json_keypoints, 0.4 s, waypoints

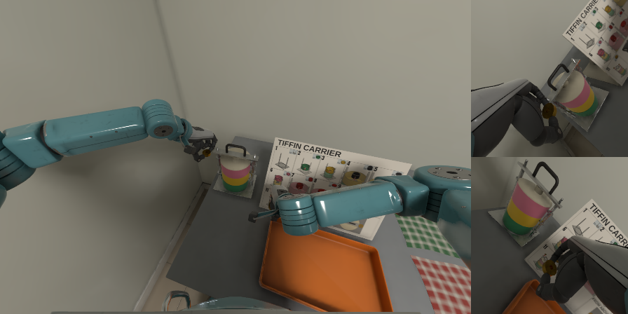R 378 -127 127, 0 0 -100, 98 -18 0, 13, tips 18 27 106, 18 66 108, 7 44 65. L 524 103 233, -1 0 -100, -83 56 1, 13, tips 18 -27 107, 17 -65 108, 6 -45 64. Base. Head 0 46. Camera 134 0 629, 69 0 -72, 0 -100 0
{"right": {"points": [377.8, -127.2, 246.7, 361.3, -124.0, 126.7, 393.8, -129.9, 126.6], "thumb": [17.6, 26.7, 106.4], "index": [17.8, 65.6, 108.2], "middle": [6.5, 43.8, 65.1]}, "left": {"points": [525.1, 103.1, 352.6, 510.6, 112.4, 232.7, 537.9, 93.8, 232.5], "thumb": [17.6, -27.0, 106.5], "index": [17.4, -65.1, 107.7], "middle": [6.0, -44.8, 64.3]}, "base": [0.0, 0.0, 0.000], "head": [0.001, 0.803]}

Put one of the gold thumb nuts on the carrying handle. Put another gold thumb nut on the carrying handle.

{"right": {"points": [421.2, -81.2, 300.6, 406.7, -77.9, 180.6, 435.4, -82.8, 180.6], "thumb": [17.6, 28.4, 105.2], "index": [18.8, 60.6, 105.2], "middle": [6.5, 43.8, 65.0]}, "left": {"points": [573.2, 83.4, 359.0, 564.4, 89.0, 239.0, 580.9, 77.7, 239.0], "thumb": [17.1, -29.3, 105.1], "index": [18.2, -60.2, 105.9], "middle": [6.0, -44.9, 64.2]}, "base": [0.1, -0.1, 0.000], "head": [0.003, 0.803]}
